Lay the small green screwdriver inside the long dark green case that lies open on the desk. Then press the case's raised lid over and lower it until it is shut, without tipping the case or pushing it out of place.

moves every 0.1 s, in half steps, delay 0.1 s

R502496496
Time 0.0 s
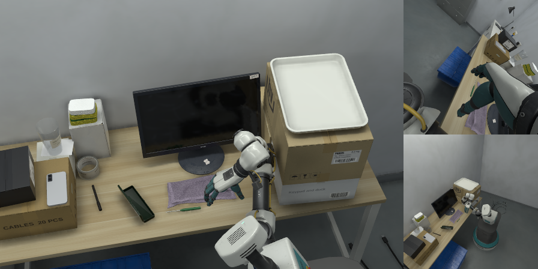C547 R513895539500600500402500481096t515488623i521606624m504606625r487607622l472604602e548904596

R503492498
R503486498e490496503
R505476496e485486504
R506468495500500503500e482476506
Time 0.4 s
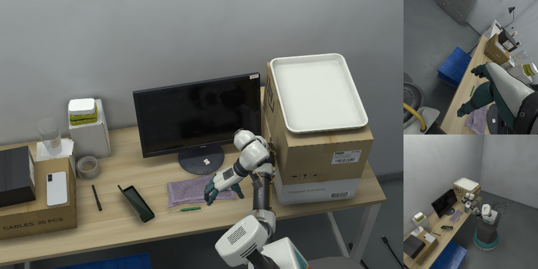C547 R513894539500600500402500480096t515488623i521606624m504606625r487607622l472604602e549903596

R509460496e482468506
R516446498501500504500e495460506
R526432501499500508500e512450506
R534420502498500511500e540446503
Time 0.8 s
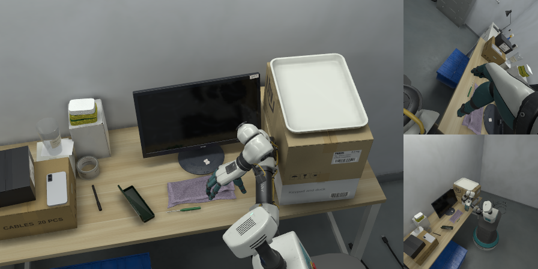C547 R515883540497600499402496480096t515488623i521606624m504606625r487607622l472604602e552893597

R537420503498500511500e544446502
R537426503498500511500e530450503
R531436502499500508500e509458506
R526438501499500508500e503460508
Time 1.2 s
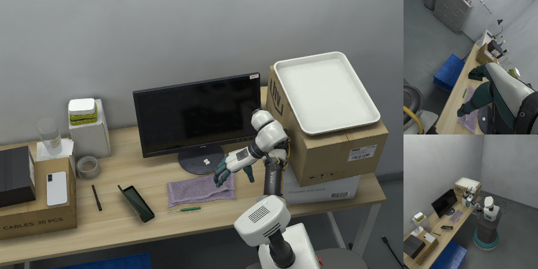C547 R521869541490599498403490480096t515488623i521606624m504606625r487607622l472604602e560884597

R526438501499500508500e500458507
R527438503499500508500e500458507
R528438501499500508500e506460505
R526442501498500507500e504460505
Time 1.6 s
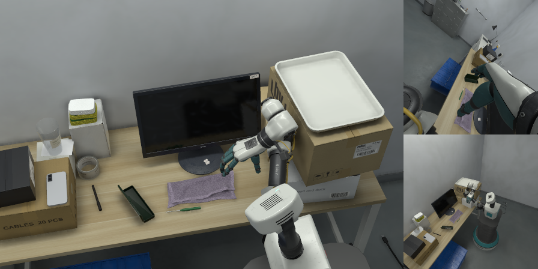C547 R526857542484599497403484480096t515488623i521606624m504606625r487607622l472604602e564874598

R526444501498502507500e502462506
R526442501498500507500e506460505
R526442501500500507500e508460504
R523446501500500507500e498460507
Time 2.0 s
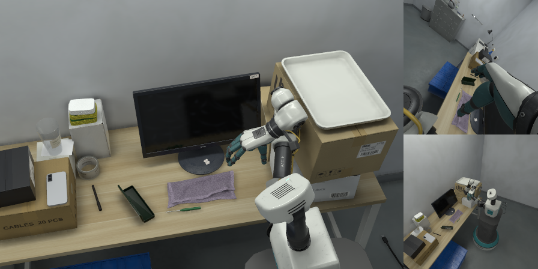C547 R531846543479598496404479481096t515488623i521606624m504606625r487607622l472604602e568865598

R523444501499500506500e502460506
R520446500499500506500e501462504
R520448500499500506500e499462506
R519450499499500506500e495464506
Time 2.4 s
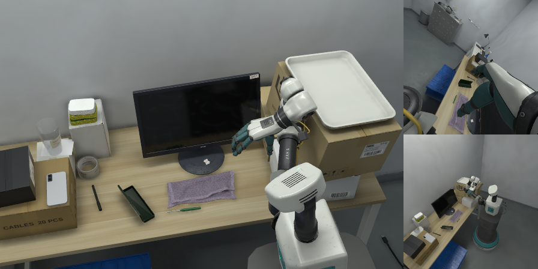C547 R535835544475597495405474481096t515488623i521606624m504606625r487607622l472604602e571856599

R520446500499500506500e504462505
R519446499499500506500e498460504
R519446499e495460506
R517444500499500506500e501458504
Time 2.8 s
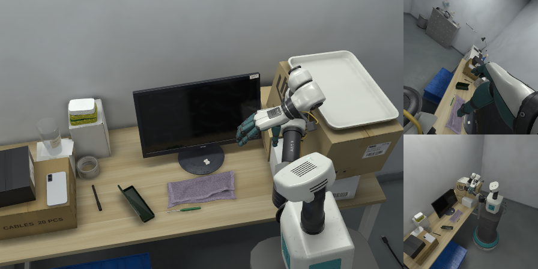C547 R538825544471596494406470481096t515488623i521606624m504606625r487607622l472604602e574848600

R514448499e496460505
R516448498499500506500e500460503
R513450498e495460504
R513450498500500503500e498460504
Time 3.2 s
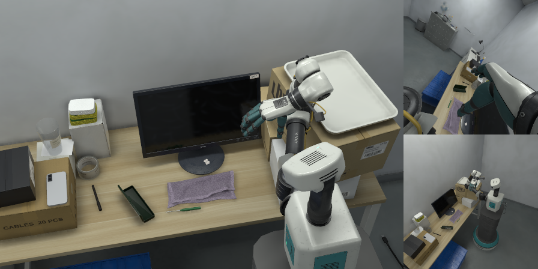C547 R542815545468594494407467482096t515488623i521606624m504606625r487607622l472604602e576839600

R510450497500500503500e494460505
R508450497500500503500e492460503
R508450497500500503500e489460506
R508450497500500503500e488460504
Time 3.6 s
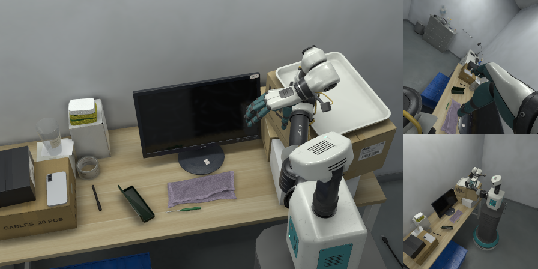C547 R544805545466594493408465482096t515488623i521606624m504606625r487607622l472604602e578831600

R508454497e479460505
R505460496e460460507
R502468496501500502500e455468506
R499476496e470480503
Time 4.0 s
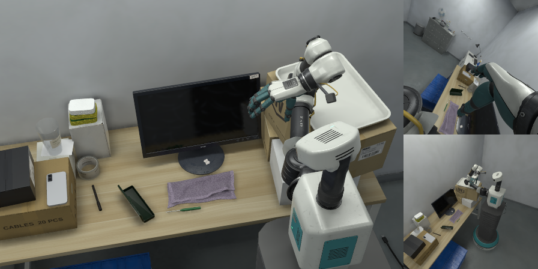C547 R546797546464593493409464482096t515488623i521606624m504606625r487607622l472604602e576822601

R499486496e487492502
R499492496500500500500e496500501
hold
hold
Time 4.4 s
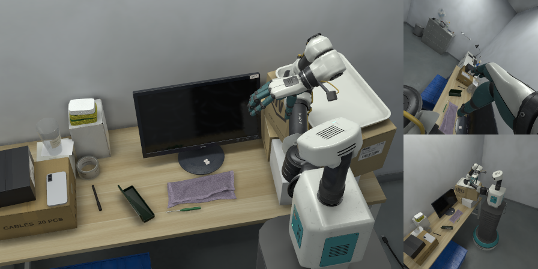C547 R546795546464593493409463482096t515488623i521606624m504606625r487607622l472604602e573819602

hold
hold
Rm500499500
Ri498500500m500485500r500492501l500499501
Ri496500500m500453485r500462496l502480507
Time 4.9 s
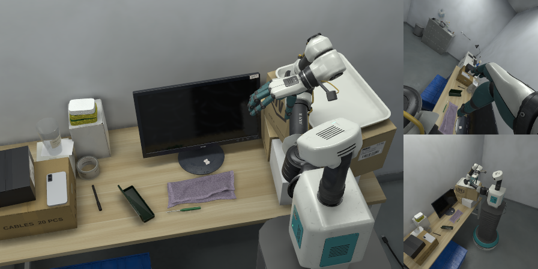C547 R546795546464593493409463482096t515488623i521606624m504606625r487607622l472604602e574819601

Ri495500500m501445465r502437471l505448498
Rm502457453r502446450l507437471
Ri498500500m502481463r502472451l505457452
Rr501495472l502486460
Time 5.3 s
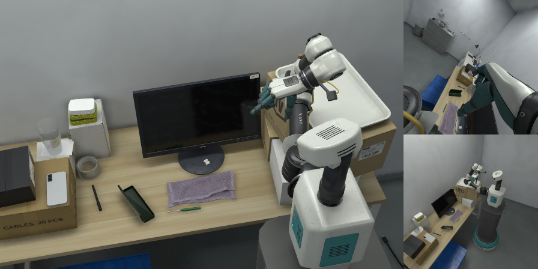C547 R546795546464593493409463482072t515488623i516604624m505546585r489541584l478543590e574819601

Rl500500482
Rr500501497l500501496
R498494491499498498500t500511501i499489501r500500498l501500498
R500490483496492498500
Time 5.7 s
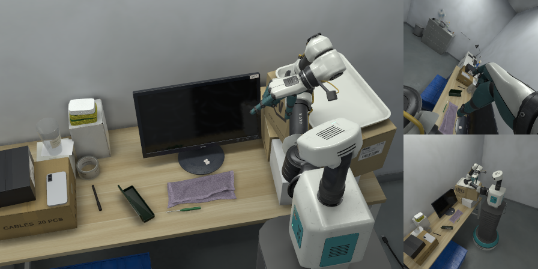C547 R546795546464593493409463482071t515488623i516605624m506543574r490540567l478539561e574819601

R499484468491482494500t500513501i500487500
R500478450486472491500t500510497i500487490
R503470433476462485500t500512490i501486485
R508458420466454481500t501513483i501489484
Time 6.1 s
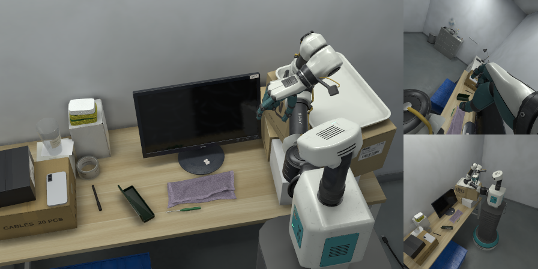C547 R546792538471594481411466471044t515505623i515585620m506543574r490540566l479539560e574818601

R513444416457448475500i501491491
R517432423451448471500t501511491i501490497
R518420434448452466500t501511496i501493499
R515410446443458463500t501510499i501495500
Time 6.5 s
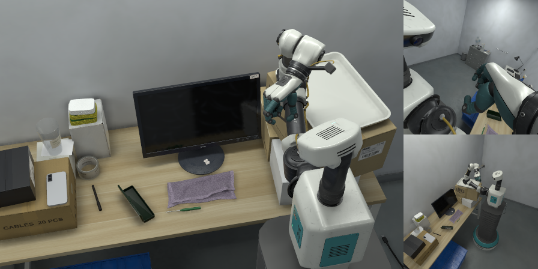C547 R551781522500585448419470450024t517518607i517572608m506543574r490540566l479539560e568814601

R507402460443462460500t500501499i501498499
R498396474442466458500t499502499i501493498m500500498r500500498l500501498
R486394488443472457500t500499500i500498500m500501500r500501500l500501500
R474396499445476456500t500502500r500500501
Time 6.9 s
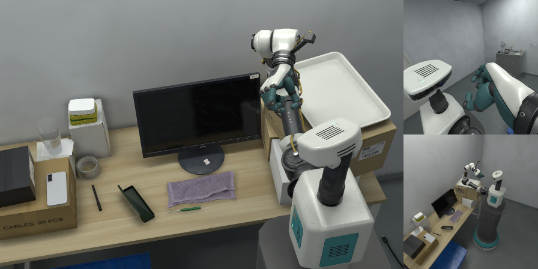C547 R554760514538553424424470442015t517524606i518566607m506543573r490540565l479539559e561813601

R460400510449480455500i500498500m500500501r500500501l500500501
R450406517451482454500t500508498i501492497m500500498r500500498l500500498
R441414524454486454500t500502500i500498500m500499500r500500499l500499500
R433422530456490458500i499503501m500500501r500500501
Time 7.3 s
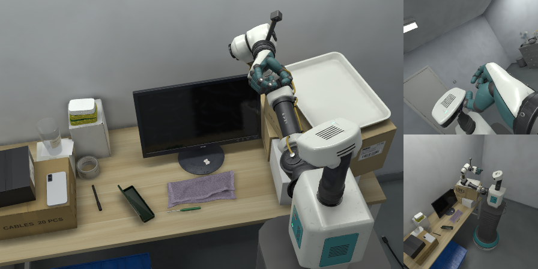C547 R546739518559509420424474441009t517529605i518562606m506544573r490540565l478540559e555814600

R428430534459492458500i499505502
R422440535462492459500r500500501
R425452533467494462500
R433464527472496469500
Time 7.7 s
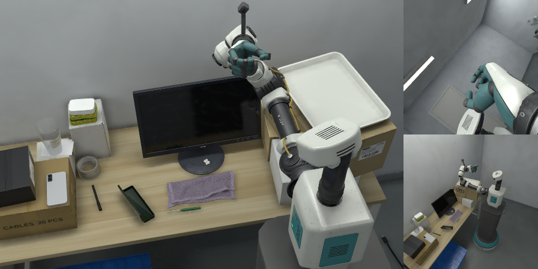C547 R531725526560469427420481442012t517528606i517566608m506543575r490540566l478539560e550816600

R451474518481498477500
R467482509489500486500
R482488503494500492500
R492492499
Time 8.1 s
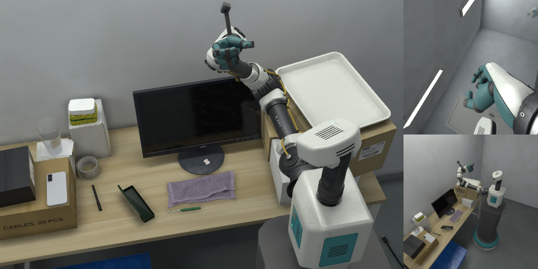C547 R522721531555452432419486443012t517528606i517566608m506544575r490540566l478539560e548818599

R495492496499500498500
hold
hold
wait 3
R496496495
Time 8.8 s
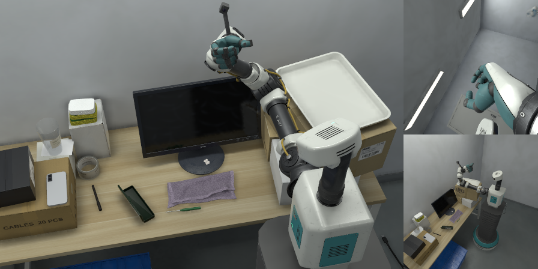C547 R521720531555450433419487443012t517528606i517566608m506544575r490540566l478539560e548817599

R491498492499502498500
R483502490499502496500
R475506486500502493500
R467510482498502491500
R460514480499504488500
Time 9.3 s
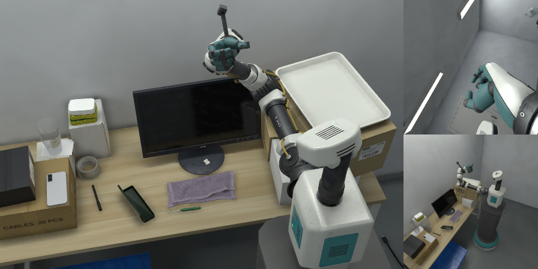C547 R518722530553448432418489445012t517528606i517566608m506544575r490540566l478539560e547819599

R453518477498504487500
R449524475496506485500
R445528473495506484500
R440532472494508482500
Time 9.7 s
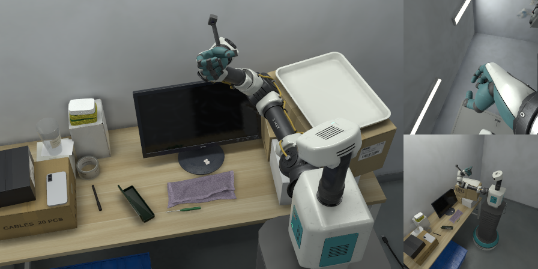C547 R509726526546442432415495447012t517528606i517566608m506544575r490540566l478539560e543822598

R436536470493508480500
R437540469492508479500
R437544469489508478500
R439550471486510478500e473550483
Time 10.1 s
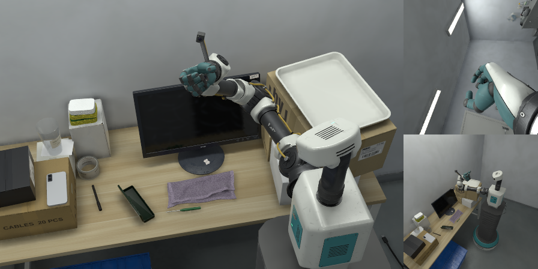C547 R496734521533433434413504452012t517528606i517566608m506544575r490540566l478539560e538829596

R440554472485510479500e473556480
R442556476482510479500e477558479
R449556478480510480500e483558477
R458558484476510481500
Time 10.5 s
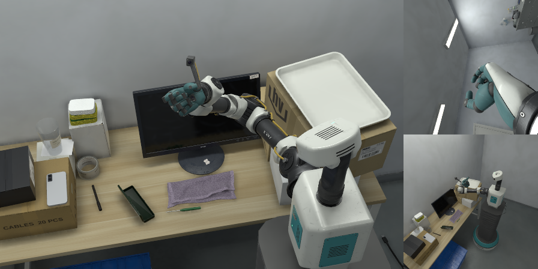C547 R484746517518422440411512457012t517528606i517566608m506544575r490540566l478539560e533841592

R466558488471510484500
R475560493468512484500
R483562500464512485500
R490570510459512485500e515582464
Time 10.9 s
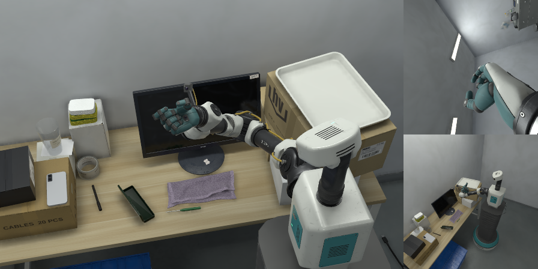C547 R476759517504410457409515460012t517528606i517566608m506544575r490540566l478539560e531855586

R489578516459512485500e525586459
R482590516467512482500e539582461
R468604511479510475500e549572466
R453620507491508467500e558560474
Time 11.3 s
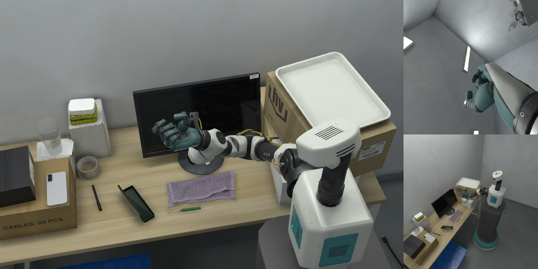C547 R472776522490402483408516464012t517528606i517566608m506544575r490540566l478539560e537872579

R445636503499508461500e567550480
R448648501505506459500e573540484
R457658499506504458500e579534486
R470666503507504455500e583528488
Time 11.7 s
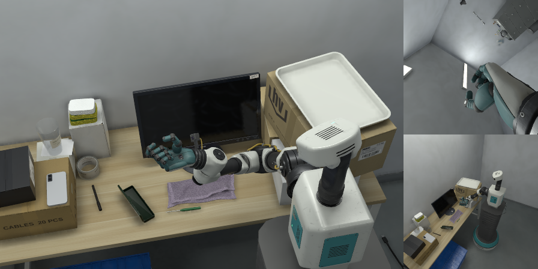C547 R461804524464407488413538469012t517528606i517566608m506544575r490540566l478539560e551883574

R477674512504504452500e587518490
R475684531495504446500e578506497
R466670552486506444500e553492511
R459634565476510448500
